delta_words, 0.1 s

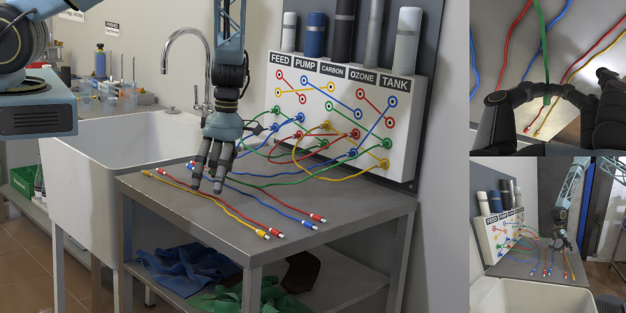R -12 538 1526, -3 100 -5, -35 -5 -93, 0, tips 0 -12 157, 30 98 175, 0 9 160, -30 97 175. Base. Camera 1436, 1 30 95, 100 -5 0

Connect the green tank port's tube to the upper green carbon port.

R right 7 up 20 away 3 cw 5t500519486i500497501m500469475r500497501 B500500500
